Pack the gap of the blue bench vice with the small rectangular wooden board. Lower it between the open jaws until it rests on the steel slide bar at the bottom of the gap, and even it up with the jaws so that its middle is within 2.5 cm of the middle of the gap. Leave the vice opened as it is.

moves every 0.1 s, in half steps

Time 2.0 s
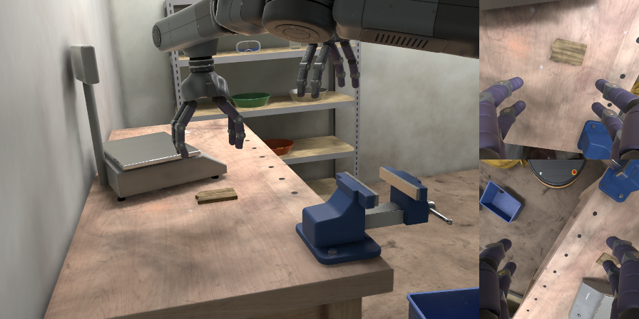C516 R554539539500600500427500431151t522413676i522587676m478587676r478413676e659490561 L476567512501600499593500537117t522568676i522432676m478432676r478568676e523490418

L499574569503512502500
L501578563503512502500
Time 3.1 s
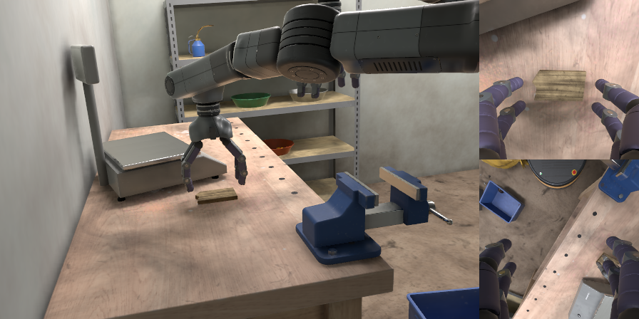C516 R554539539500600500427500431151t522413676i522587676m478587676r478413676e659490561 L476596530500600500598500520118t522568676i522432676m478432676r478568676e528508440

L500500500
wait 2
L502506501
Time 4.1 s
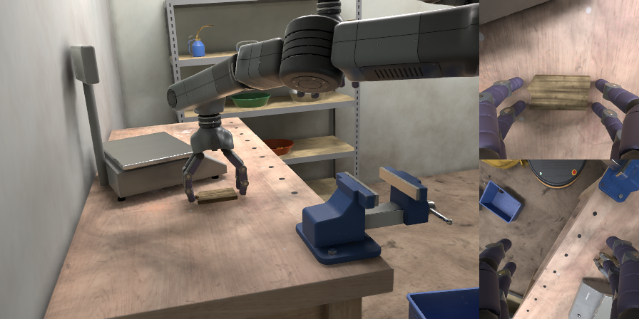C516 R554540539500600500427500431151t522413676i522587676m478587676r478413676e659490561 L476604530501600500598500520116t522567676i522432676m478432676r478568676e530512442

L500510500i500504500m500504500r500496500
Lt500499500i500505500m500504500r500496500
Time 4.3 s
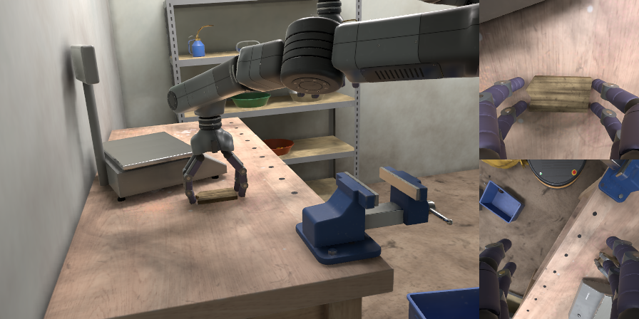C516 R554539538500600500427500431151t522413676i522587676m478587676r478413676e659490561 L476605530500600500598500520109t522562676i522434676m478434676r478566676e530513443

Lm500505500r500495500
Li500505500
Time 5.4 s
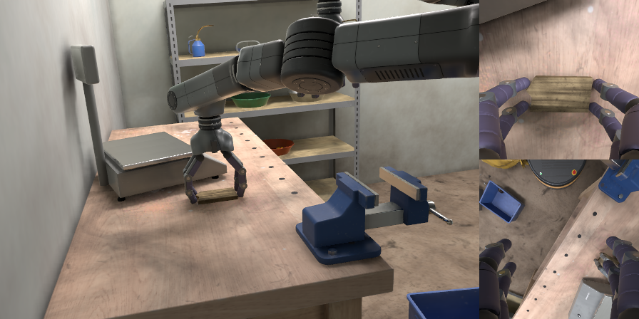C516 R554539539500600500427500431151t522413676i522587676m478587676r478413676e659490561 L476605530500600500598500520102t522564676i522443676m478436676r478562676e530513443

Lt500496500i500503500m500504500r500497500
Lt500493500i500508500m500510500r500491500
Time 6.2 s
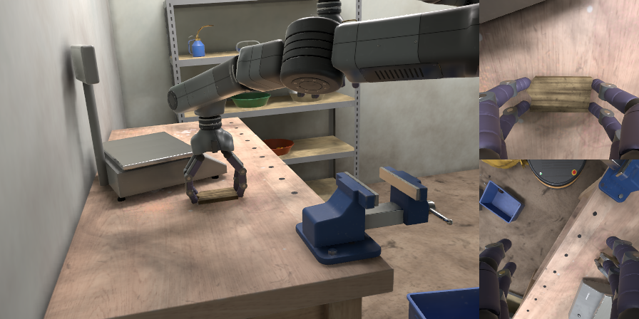C516 R554539539500600500427500431151t522413676i522587676m478587676r478413676e659490561 L476605530500600500598500520097t522561676i522444676m478438676r478561676e530513442

L501494498
L501484498
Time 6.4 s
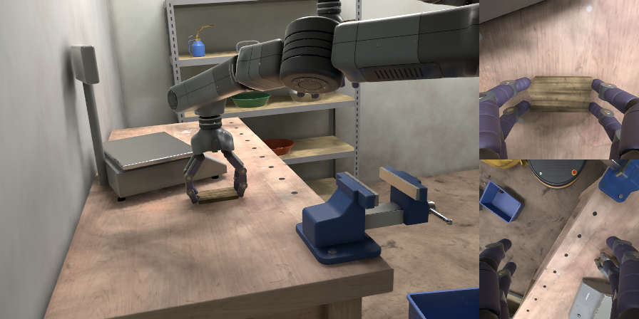C516 R554539539500600500427500431151t522413676i522587676m478587676r478413676e659490561 L476604530500600500598500520097t522561676i522444676m478439676r478561676e529512442

L505464496500496500500
L513448492500492500500
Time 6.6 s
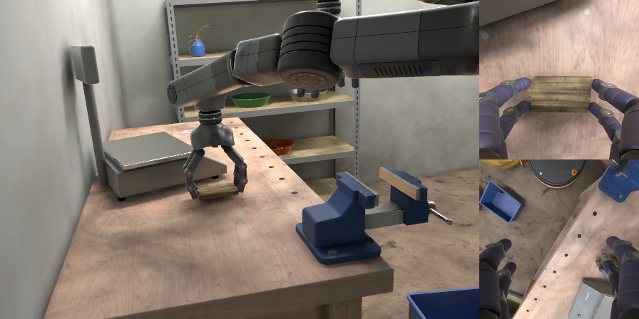C516 R554540539500600500427500431151t522413676i522587676m478587676r478413676e659490561 L477599530500600500598500522097t522561676i522444676m478439676r478561676e529510441

L526432483500482500500
L539426471500474500500
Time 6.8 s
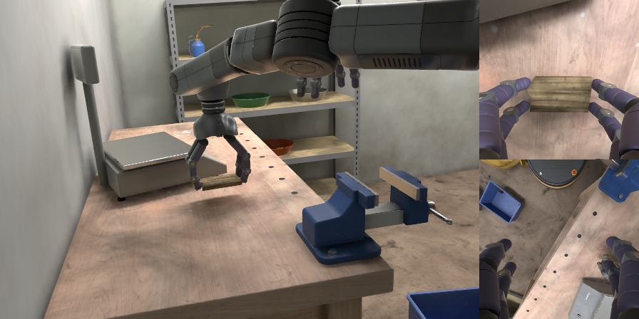C516 R554540539500600500427500431151t522413676i522587676m478587676r478413676e659490561 L480592527500600500596500530097t522561676i522444676m478439676r478561676e526505436

L551428460500468500500e480430429
L561436452501464498500
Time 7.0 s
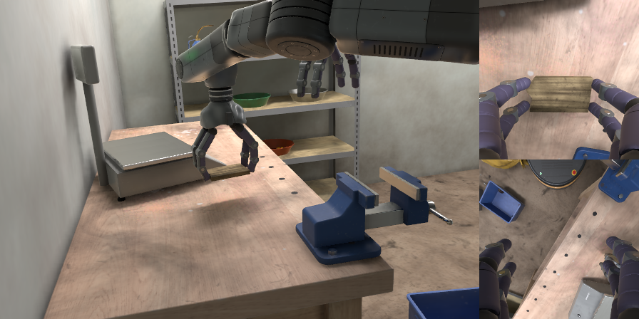C516 R554539539500600500427500431151t522413676i522587676m478587676r478413676e659490561 L486584523499600501591501541097t522561676i522444676m478439676r478561676e524497428

L569444447499462497500
L573452445498464499500
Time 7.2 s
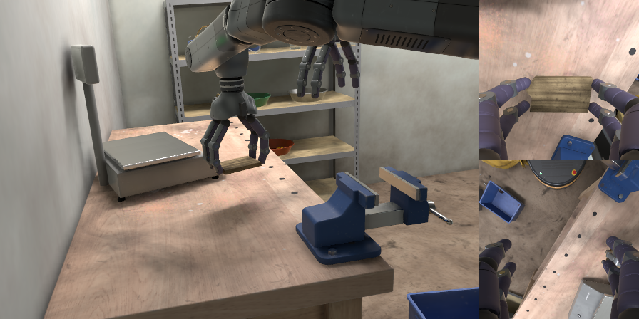C516 R554539539500600500427500431151t522413676i522587676m478587676r478413676e659490561 L494579517499600501584500554097t522561676i522444676m478439676r478561676e523491419

L576458445498464499500
L577464443498464496500e501466433
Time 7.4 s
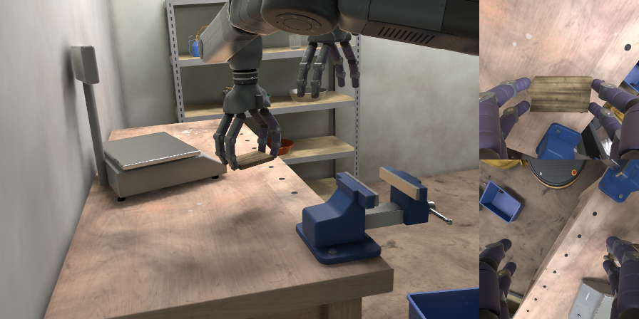C516 R554539539500600500427500431151t522413676i522587676m478587676r478413676e659490561 L502574511499600501576500565097t522561676i522444676m478439676r478561676e522487410

L579470443498464496500e501482433
L581474441497462498500e498502431
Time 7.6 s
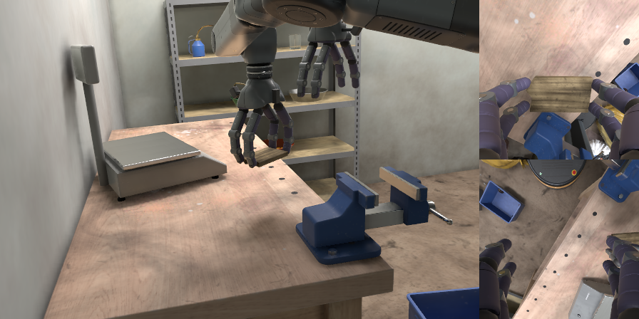C516 R554540539500600500427500431151t522413676i522587676m478587676r478413676e659490561 L511571505499600501567500575097t522561676i522444676m478439676r478561676e522484402

L581478441498462499500e501502433
L579480440499464497500
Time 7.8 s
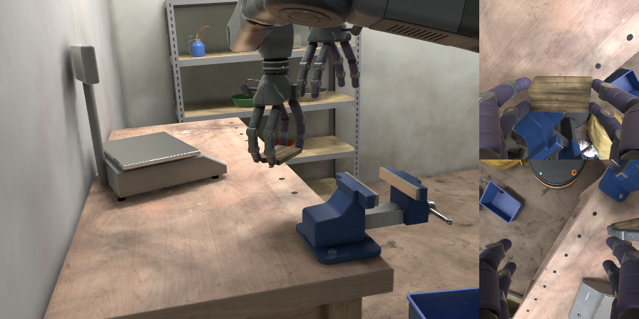C516 R554540539500600500427500431151t522413676i522587676m478587676r478413676e659490561 L519569498499600501555500583097t522561676i522444676m478439676r478561676e522485395

L582484439498464496500
L582486439497464498500
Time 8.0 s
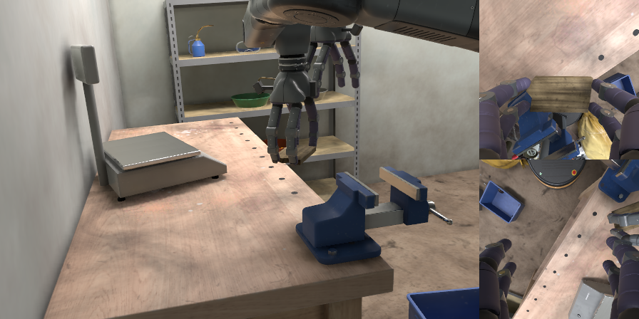C516 R554539539500600500427500431151t522413676i522587676m478587676r478413676e659490561 L528567491500600501544499590097t522561676i522444676m478439676r478561676e523485388

L582490439498464499500
L582494439498462499500e511504447
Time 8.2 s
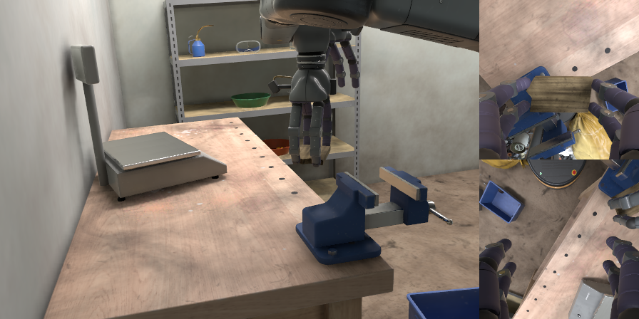C516 R554539539500600500427500431151t522413676i522587676m478587676r478413676e659490561 L537566485499600501531499595097t522561676i522444676m478439676r478561676e524486381

L583496438498462499500e512504453
L582500439497464498500
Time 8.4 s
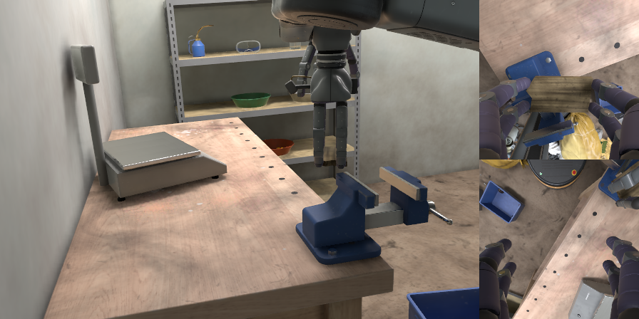C516 R554539539500600500427500431151t522413676i522587676m478587676r478413676e659490561 L546565478499600501517499599097t522561676i522444676m478439676r478561676e525486375

L581504441498464496500e508528460
L577508443499464497500e508536460
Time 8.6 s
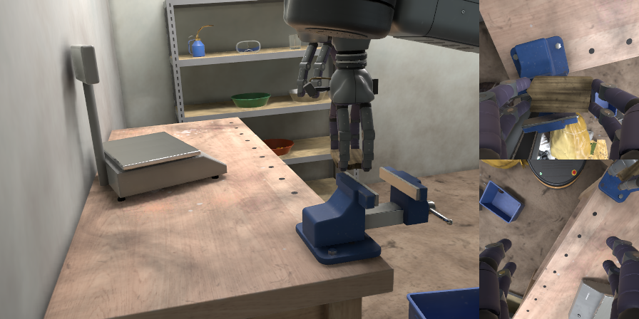C516 R554539539500600500427500431151t522413676i522587676m478587676r478413676e659490561 L555566472500600501503499600097t522561676i522444676m478439676r478561676e526489371

L567512451498466499500e507524468
L553512461498468499500e506512480
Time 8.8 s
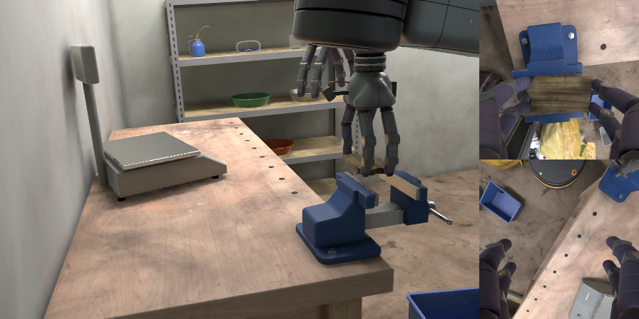C516 R554539538500600500427500431151t522413676i522587676m478587676r478413676e659490561 L561567466499600501490499600097t522561676i522444676m478439676r478561676e527492367

L537510474498476499500
L521508487498486499500
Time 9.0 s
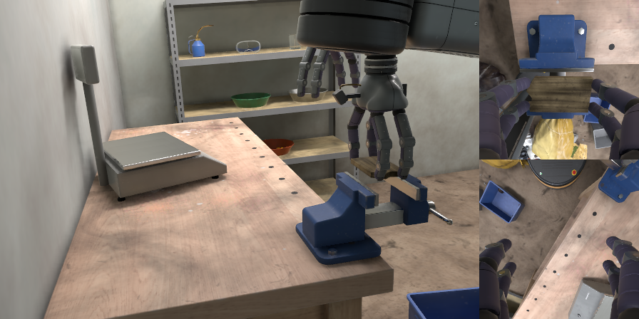C516 R554539538500600500427500431151t522413676i522587676m478587676r478413676e659489561 L565568464499600501482499598097t522561676i522444676m478439676r478561676e528493365

L509504494
hold
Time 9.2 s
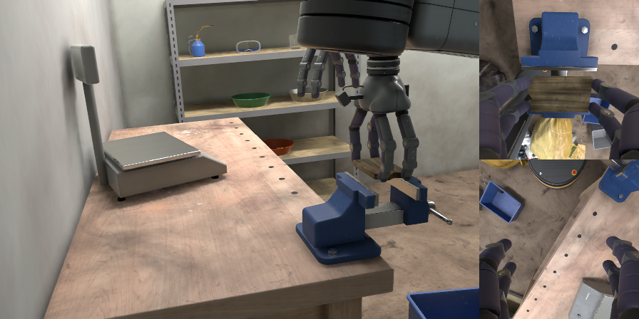C516 R554540539500600500427500431151t522413676i522587676m478587676r478413676e659490561 L565569463500600500481500598097t522561676i522444676m478439676r478561676e528493365

hold
hold
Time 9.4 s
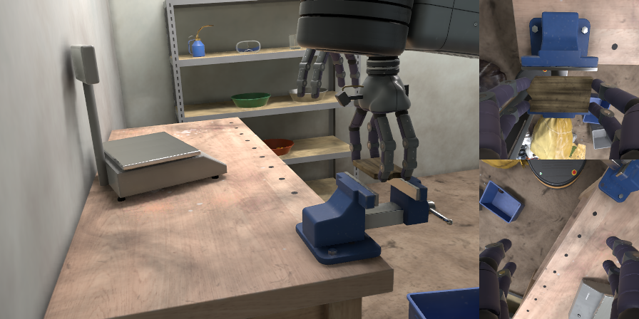C516 R554539539500600500427500431151t522413676i522587676m478587676r478413676e659490561 L565569463500600500481500598097t522561676i522444676m478439676r478561676e528493365

L500504500
L500510500
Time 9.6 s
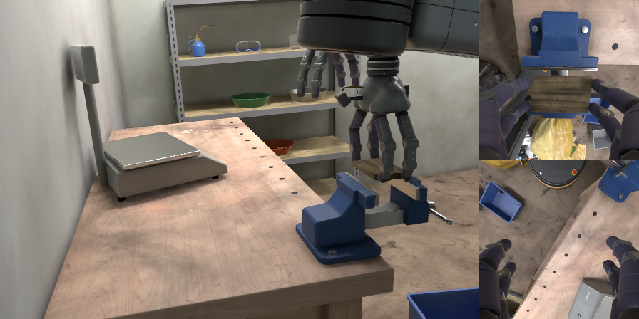C516 R554539539500600500427500431151t522413676i522587676m478587676r478413676e659490561 L565569463500600500481500598097t522561676i522444676m478439676r478561676e528493365

L500518500
L500526500
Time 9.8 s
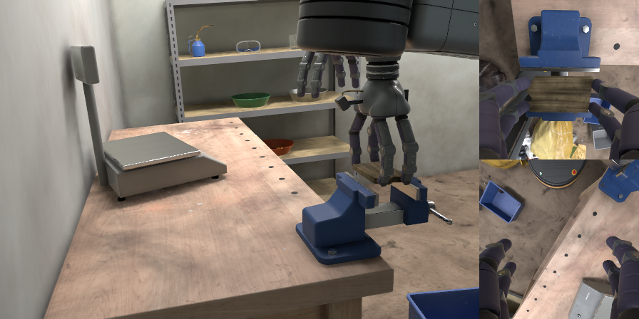C516 R554539539500600500427500431151t522413676i522587676m478587676r478413676e659490561 L565572463500600500481500598097t522561676i522444676m478439676r478561676e528494365

L500534500
L500540500
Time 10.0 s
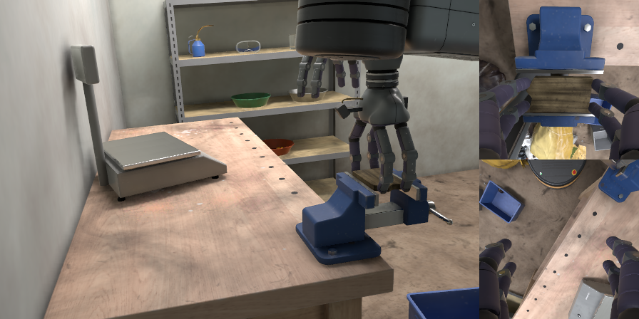C516 R554539539500600500427500431151t522413676i522587676m478587676r478413676e659490561 L565576463500600500481500598097t522561676i522444676m478439676r478561676e527494366

L500542500e495518504
L500540500
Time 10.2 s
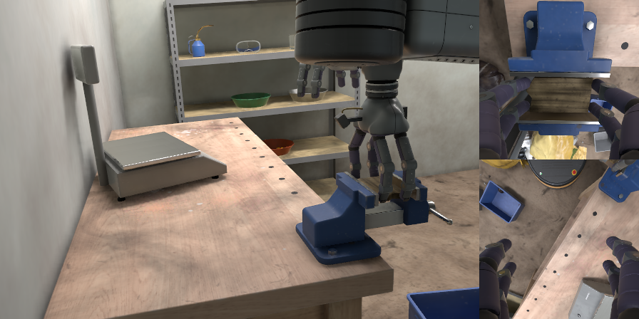C516 R554539539500600500427500431151t522413676i522587676m478587676r478413676e659490561 L565581463500600500481500598097t522561676i522444676m478439676r478561676e527496366

L500538500
L500536500
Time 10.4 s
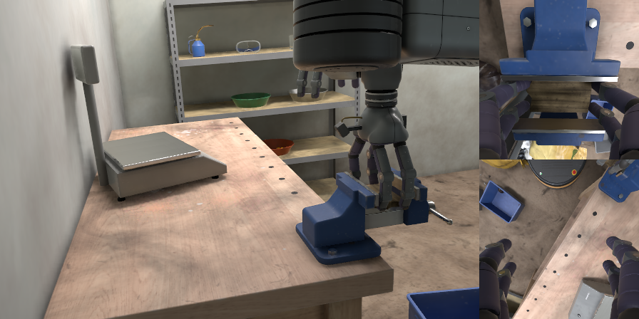C516 R554539539500600500427500431151t522413676i522587676m478587676r478413676e659490561 L565585463500600500481500598097t522561676i522444676m478439676r478561676e526497367

L501530498
L500522500
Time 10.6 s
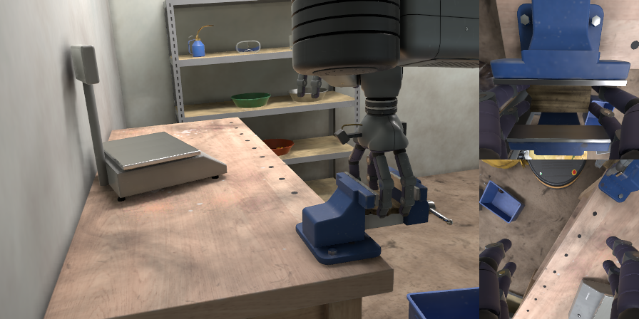C516 R554539539500600500427500431151t522413676i522587676m478587676r478413676e659490561 L565588463500600500481500598097t522561676i522444676m478439676r478561676e526498368

L500514500
L500508500
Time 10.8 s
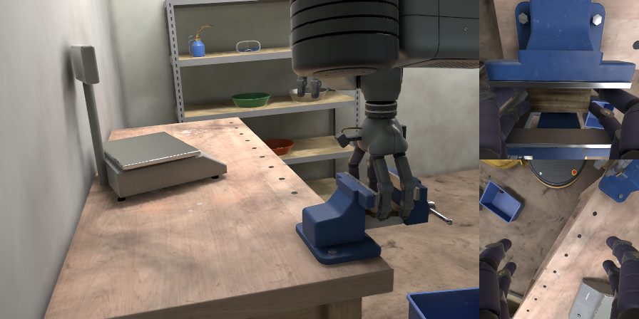C516 R554539539500600500427500431151t522413676i522587676m478587676r478413676e659490561 L565589463500600500481500598097t522561676i522444676m478439676r478561676e526498368

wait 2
Lt500497500i500504500m500504500r500496500
Lt500499500i500500501m500500501r500499500
Lt500502500i500498500m500498500r500502500
Lt500503500i500497500m500497500r500503500
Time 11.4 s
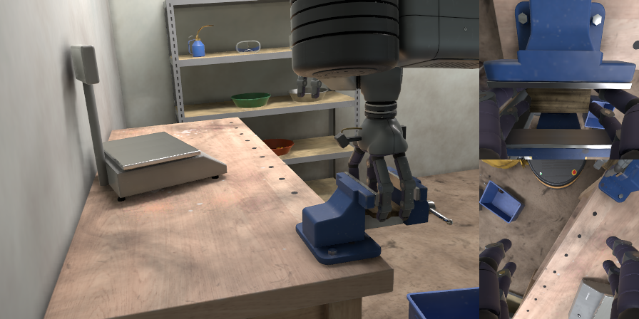C516 R554539539500600500427500431151t522413676i522587676m478587676r478413676e659490561 L565589463500600500481500598099t522561676i522443676m478437676r478562676e525499368

Lt500504500i500497500m500497500r500504500
Lt500504500i500491500m500496500r500505500
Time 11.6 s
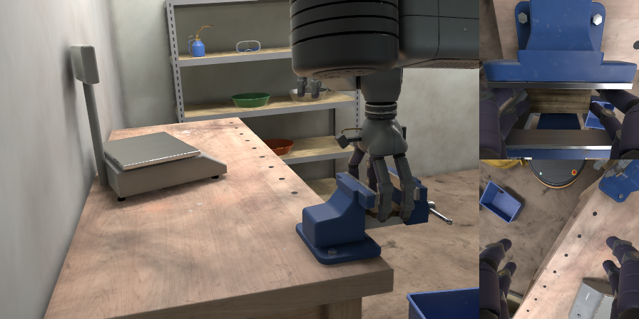C516 R554539539500600500427500431151t522413676i522587676m478587676r478413676e659490561 L565589463500600500481500598103t522564676i522441676m478435676r478564676e525499368

Lm500498500r500502500
Lr500501500
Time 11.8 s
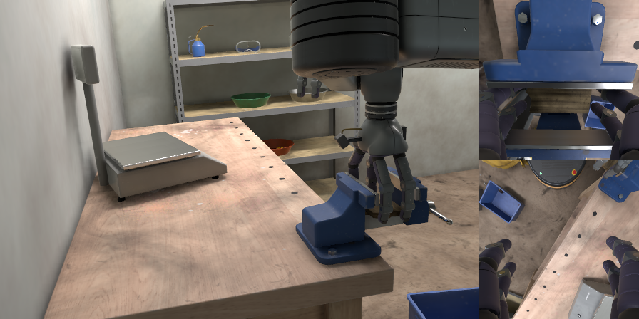C516 R554539539500600500427500431151t522413676i522587676m478587676r478413676e659490561 L565589463500600500481500598111t522566676i522435676m478433676r478567676e525499368

Li500498500
hold
L500496500
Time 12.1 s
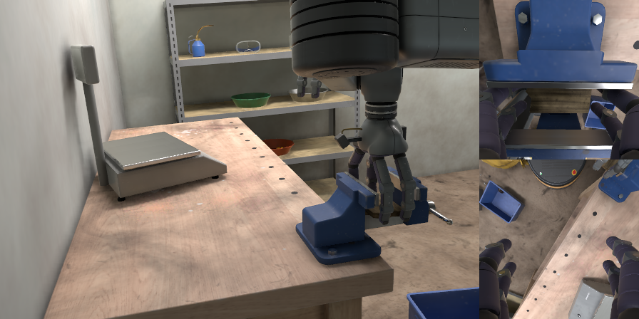C516 R554539539500600500427500431151t522413676i522587676m478587676r478413676e659490561 L565589463500600500481500598114t522566676i522433676m478434676r478567676e525499368

L500490500
L500474500
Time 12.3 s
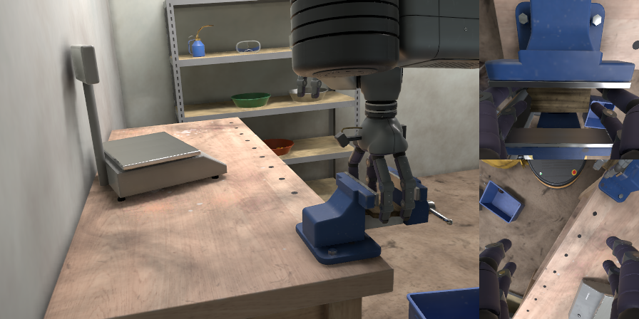C516 R554539539500600500427500431151t522413676i522587676m478587676r478413676e659490561 L565588463500600500481500598114t522566676i522433676m478434676r478567676e526498368

L500456500
L502440501
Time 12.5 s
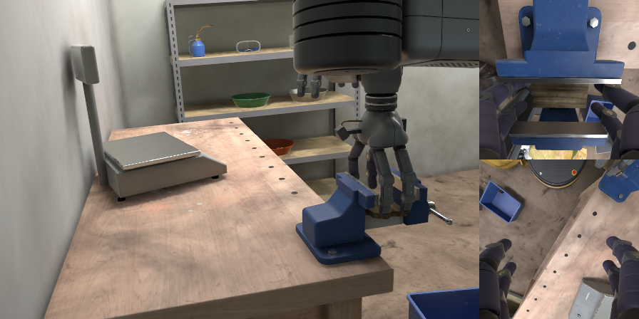C516 R554539539500600500427500431151t522413676i522587676m478587676r478413676e659490561 L565584463500600500481500598114t522566676i522433676m478434676r478567676e526498367

L503428499
L501422498
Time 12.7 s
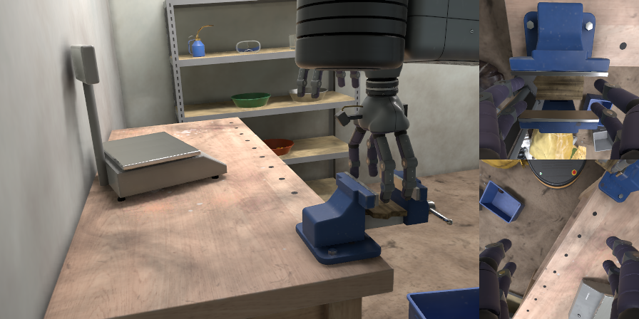C516 R554539539500600500427500431151t522413676i522587676m478587676r478413676e659490561 L565576463500600500481500598114t522566676i522433676m478434676r478567676e527497365

L500422500e506482494
L499426502e505476496
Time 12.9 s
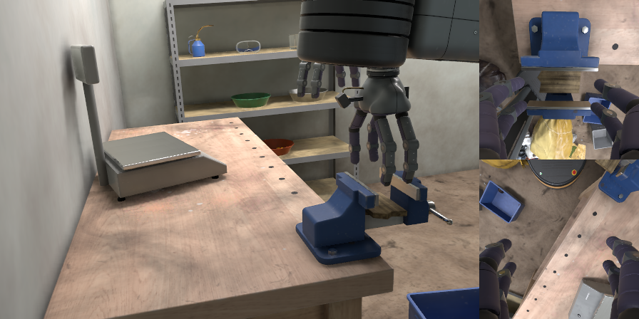C516 R554539539500600500427500431151t522413676i522587676m478587676r478413676e659490561 L565567463500600500481500598114t522566676i522433676m478434676r478567676e528495364

L499436502
L500452500
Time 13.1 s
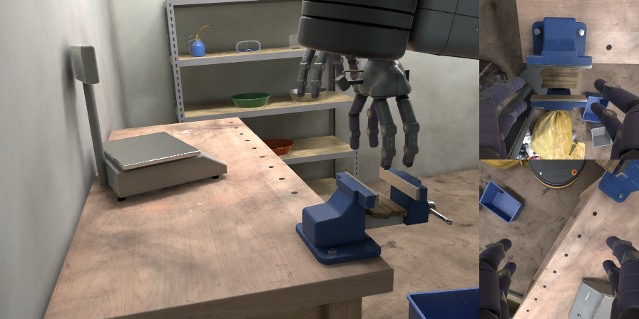C516 R554539539500600500427500431151t522413676i522587676m478587676r478413676e659490561 L565560463500600501481499598114t522566676i522433676m478434676r478567676e528493364

L501470498
L500484500
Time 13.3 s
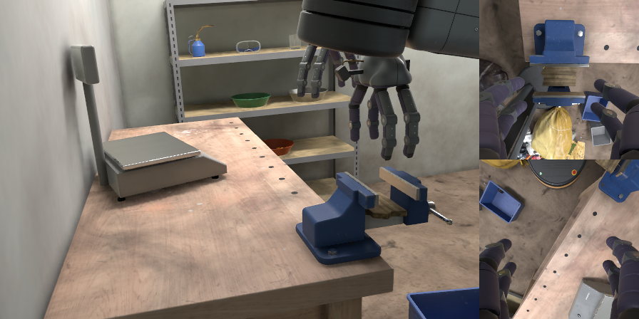C516 R554539539500600500427500431151t522413676i522587676m478587676r478413676e659490561 L565556463500600500481500598114t522566676i522433676m478434676r478567676e528493364

hold
hold
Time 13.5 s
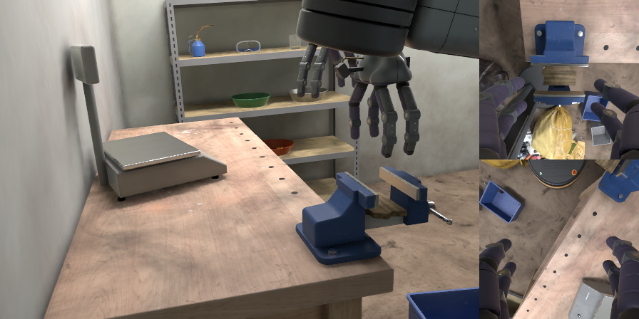C516 R554539539500600500427500431151t522413676i522587676m478587676r478413676e659490561 L565556463500600500481500598114t522566676i522433676m478434676r478567676e528492364

hold
hold
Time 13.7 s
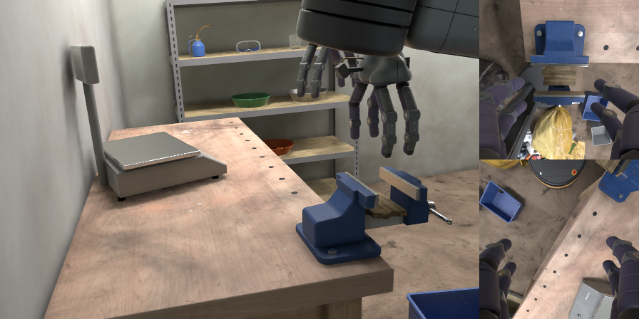C516 R554539539500600500427500431151t522413676i522587676m478587676r478413676e659490561 L565556463500600500481500598114t522566676i522433676m478434676r478567676e528492364

hold
hold
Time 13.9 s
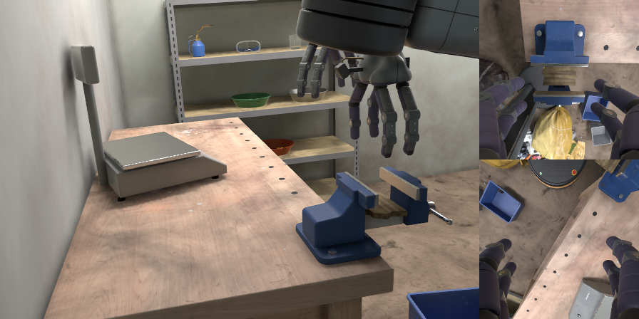C516 R554539539500600500427500431151t522413676i522587676m478587676r478413676e659490561 L565556463500600500481500598114t522566676i522433676m478434676r478567676e528492364

hold
hold
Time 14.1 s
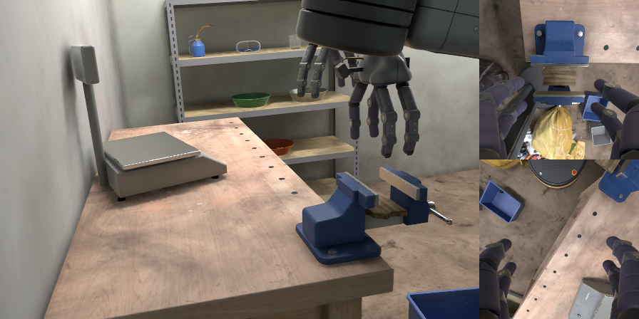C516 R554539539500600500427500431151t522413676i522587676m478587676r478413676e659490561 L565556463500600500481500598114t522566676i522433676m478434676r478567676e528492364

done
